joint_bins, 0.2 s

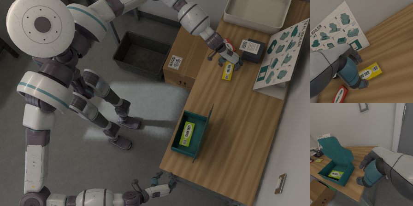R joints 28 65 -38 102 105 -34 9, 600 -284 947, -11 71 -69, 99 15 0, 32, tips 21 32 153, 29 84 155, 6 84 154. L joints 58 65 -72 88 47 -41 45, 704 491 857, 0 0 -100, -100 -10 0, 72, tips 21 -12 153, 30 -104 155, 6 -105 154. Torso joints 562. Base. Camera 783 -402 2535, -23 28 -93, 91 39 -11

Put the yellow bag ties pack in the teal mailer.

128 128 128 128 128 128 128 68 128 128 128 128 128 128 128 128 128 122 123 128 119 123 135 129 155 128 128 128 128 128 128 128 128 128 128 128 128 128
